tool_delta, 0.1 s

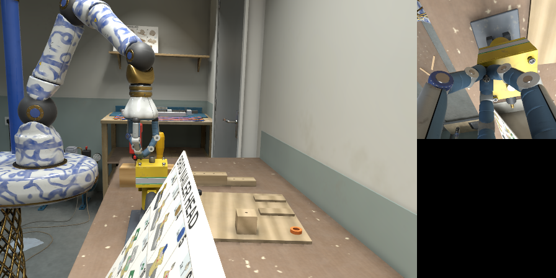R -174 207 894, 1 100 -4, 80 -3 -59, 1, tips 0 -9 146, 8 4 146, -7 4 145. Base. Camera 400, 1 18 98, 100 -3 0

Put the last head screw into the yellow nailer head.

R499501505500500500499t500502499i498498499m503498499
